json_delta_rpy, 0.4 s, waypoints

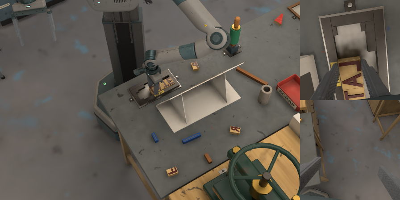R 488 -278 1400, 52 9 -85, 17 -98 0, 128. L 391 193 884, 0 0 -100, -86 -52 0, 49. Base. Camera 1621 287 2682, -54 -5 -84, -2 100 -5

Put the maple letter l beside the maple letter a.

{"right": {"position": {"x": 0.4, "y": 0.1, "z": -0.1}, "rotation": {"roll": -0.1, "pitch": 0.0, "yaw": 0.0}}, "left": {"position": {"x": 1.3, "y": 0.6, "z": -0.7}, "rotation": {"roll": 0.0, "pitch": 0.1, "yaw": 0.0}, "grip": 0.48}, "base": {"forward": 0.1, "left": -0.2, "turn_left": 0.0}}
